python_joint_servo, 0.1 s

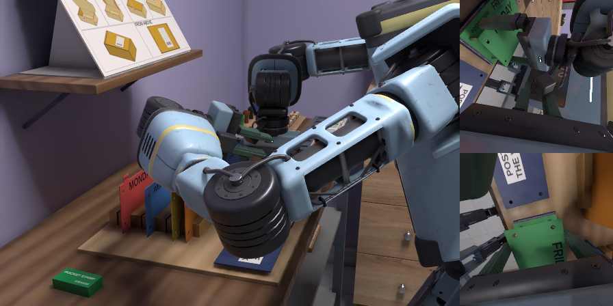R joints 99 8 -92 110 80 -90 12, 334 40 937, 0 0 -100, 100 0 0, 104. L joints 73 45 -57 103 139 -93 3, 332 130 1054, -70 -63 -32, -33 -12 94, 22. Torso joints 468. Base. Camera 73 1080 1357, 31 -90 -31, -95 -32 0
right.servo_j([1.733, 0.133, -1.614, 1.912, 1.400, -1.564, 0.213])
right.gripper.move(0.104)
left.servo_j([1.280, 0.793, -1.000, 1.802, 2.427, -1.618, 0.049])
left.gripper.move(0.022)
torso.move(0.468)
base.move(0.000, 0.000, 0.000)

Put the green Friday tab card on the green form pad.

right.servo_j([1.722, 0.132, -1.624, 1.907, 1.385, -1.555, 0.210])
right.gripper.move(0.094)
left.servo_j([1.280, 0.794, -0.999, 1.802, 2.427, -1.619, 0.048])
